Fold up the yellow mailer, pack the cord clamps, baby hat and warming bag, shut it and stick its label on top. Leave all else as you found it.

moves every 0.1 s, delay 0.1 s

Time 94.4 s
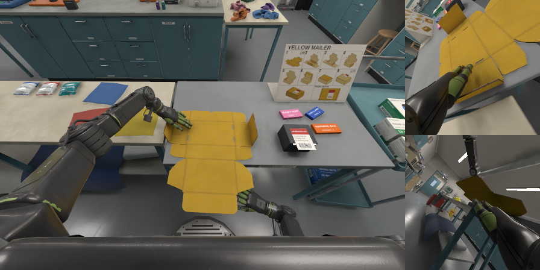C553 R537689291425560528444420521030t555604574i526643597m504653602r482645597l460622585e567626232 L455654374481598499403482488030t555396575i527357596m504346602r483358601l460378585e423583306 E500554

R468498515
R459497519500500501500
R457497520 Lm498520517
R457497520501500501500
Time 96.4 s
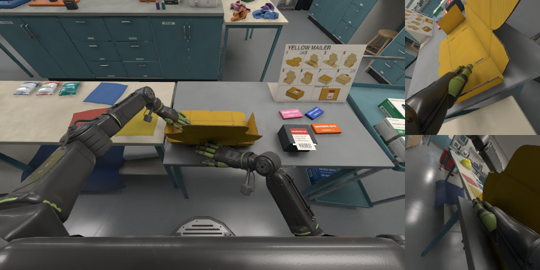C553 R515643319482598511416479550030t555604574i526644597m504654601r482645597l461623586e579624243 L455654374482598499403482488030t555396575i527357596m504346602r483358601l460378585e423583306 E500554

R500480529490504484500l498500499
R500484533490503484500m500499501l498502496
R499488537489503485500
R501495538491504487500l497504494
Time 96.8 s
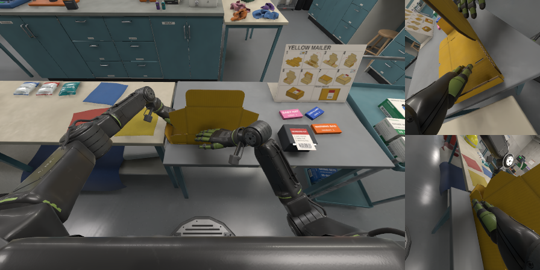C553 R516636332505600496417506556030t555604574i526644597m504653602r482645597l461622587e572619269 L455654374481598499403482488030t555396575i527357596m504346602r483358601l460378585e423583306 E500554

R506505535494504491500l497504494e487487533
R508507521l498502497e494494514 Lm498522518
R503496496500500500500r497499501l500500499
R501489474503498504500l501500500 Lm498522519
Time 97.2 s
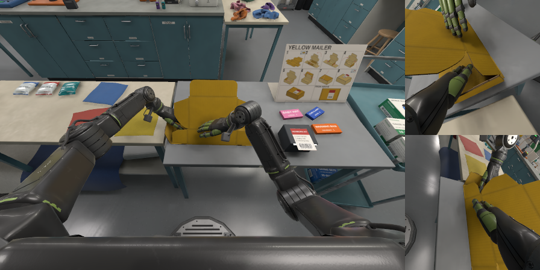C554 R518636340513599491420516558029t555604574i526644597m504653602r484645597l459623586e569616276 L456654374482598499402482488030t555396575i527357596m505347602r483358601l460378585e423582305 E500554

R504494461506497508500l501500500
R509500456506498509500r498499500l501500500
R514503455504499507500r499500500l500501498
R515503458502500504500r501501500e519507453 Lm498522519
